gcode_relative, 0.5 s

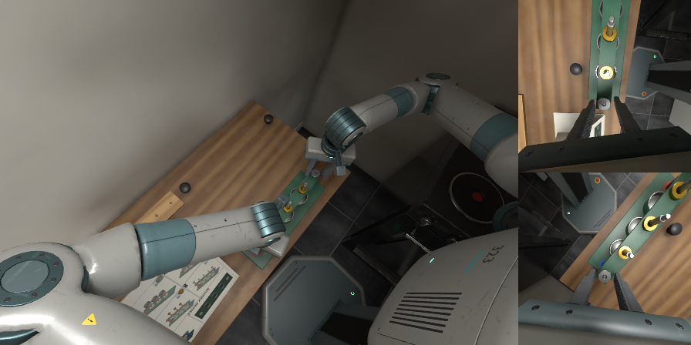R 423 -197 122, 0 0 -100, 79 61 0, 44. L 389 102 121, -1 0 -100, -94 -33 1, 44. Base. Camera 333 211 876, 26 -33 -91, -70 -72 6

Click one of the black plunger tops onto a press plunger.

T1 G91 G1 X39.2 Y-12.8 Z37.3 A0.0 B0.0 C0.0 S48.4
T2 G91 G1 X21.0 Y-12.5 Z57.7 A-0.2 B-0.4 C19.5 S51.4
